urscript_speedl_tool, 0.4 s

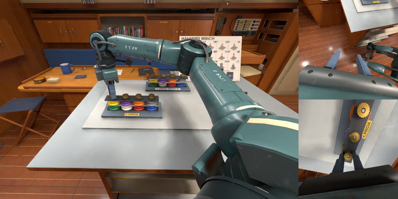R -157 273 453, 0 100 0, 47 0 -88, 25. L -465 196 30, 28 81 52, 88 0 -47, 50. Base. Head -40 33. Camera 369, 0 55 83, 100 0 0

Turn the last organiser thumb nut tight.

speedl(in_tool([0.001, 0.000, 0.000, 0.00, 0.00, 0.83]), a=5) # right
rq_move(255) # right
speedl(in_tool([0.000, 0.000, 0.000, 0.00, 0.00, 0.00]), a=5) # left
rq_move(139) # left
set_base([0.000, 0.000, 0.000])
set_head([0.00, 0.00])
